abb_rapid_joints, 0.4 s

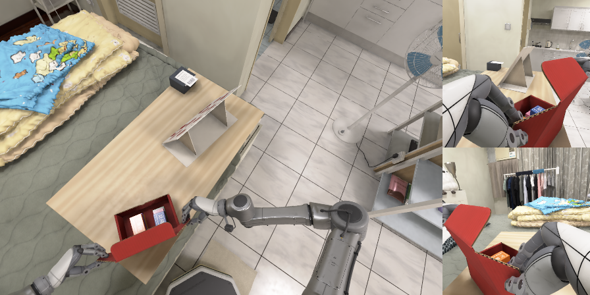R joints 42 78 -77 125 -2 1 112, 492 -136 282, -15 69 -71, 87 43 23, 0, tips 17 41 134, 24 55 134, 6 54 134, -11 53 131. L joints 60 81 -77 124 139 -13 -16, 510 168 285, -23 -66 -71, -82 53 -23, 0, tips 17 -40 134, 24 -54 135, 6 -54 135, -12 -52 131. Torso joints 711. Base. Camera 397 -134 1140, 33 -28 -90, -45 -88 11
T_ROB_R: MoveAbsJ [42.3,77.7,-76.5,125.0,-2.4,0.7,112.1], vmax, fine, tool0;
T_ROB_R: g_MoveTo 0.0;
T_ROB_R: Set_thumb [16.9,40.7,134.2];
T_ROB_R: Set_index [23.8,55.1,133.9];
T_ROB_R: Set_middle [6.4,54.3,134.2];
T_ROB_R: Set_ring [-10.9,52.7,131.3];
T_ROB_L: MoveAbsJ [59.9,81.3,-76.9,124.2,138.7,-13.3,-15.9], vmax, fine, tool0;
T_ROB_L: g_MoveTo 0.0;
T_ROB_L: Set_thumb [16.8,-39.9,134.1];
T_ROB_L: Set_index [23.6,-54.2,135.1];
T_ROB_L: Set_middle [6.0,-53.9,134.7];
T_ROB_L: Set_ring [-11.8,-51.8,131.1];
Set_torso [710.9];
Set_base [0.0,0.0,0.0];

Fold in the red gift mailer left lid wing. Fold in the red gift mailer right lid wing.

T_ROB_R: MoveAbsJ [65.0,74.6,-97.3,115.5,-0.5,14.5,115.7], vmax, fine, tool0;
T_ROB_R: Set_thumb [18.9,62.6,126.1];
T_ROB_R: Set_index [22.8,49.6,131.1];
T_ROB_R: Set_middle [6.4,50.7,132.8];
T_ROB_R: Set_ring [-10.8,50.4,130.4];
T_ROB_L: MoveAbsJ [62.5,74.4,-73.6,114.7,139.0,-29.7,-15.8], vmax, fine, tool0;
T_ROB_L: Set_thumb [17.9,-61.5,125.9];
T_ROB_L: Set_index [22.0,-44.4,131.1];
T_ROB_L: Set_middle [6.0,-50.8,133.5];
T_ROB_L: Set_ring [-11.6,-49.6,130.1];
Set_base [0.1,0.0,0.0];
